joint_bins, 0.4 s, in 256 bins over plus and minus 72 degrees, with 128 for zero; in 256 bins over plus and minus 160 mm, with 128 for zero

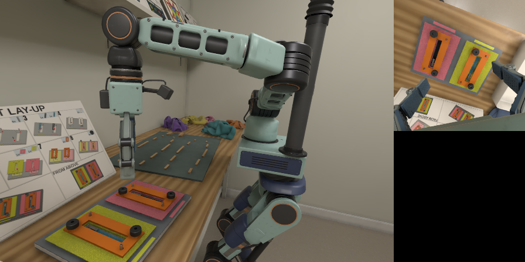R joints -101 73 -93 79 73 97 166, 313 490 167, 0 -1 -100, -56 83 -1, 138. Torso joints 335. Base. Camera 47 845 359, 29 -93 -24, -95 -31 6

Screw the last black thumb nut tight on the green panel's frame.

128 128 128 128 128 128 128 255 128 128 128 128
